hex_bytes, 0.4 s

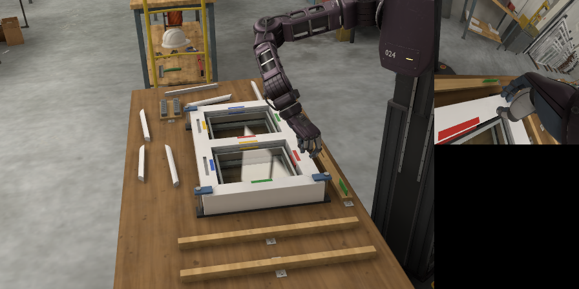R 218 710 1108, 0 100 0, 75 0 -66, 19, tips 13 24 104, 19 55 105, 5 56 105, -9 34 55, -18 33 51. Base. Camera 1675, -3 52 85, 100 5 0

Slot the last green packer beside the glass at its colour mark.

8DFB118147F680018BC44800800800800800800800800800800800800800800800800800800
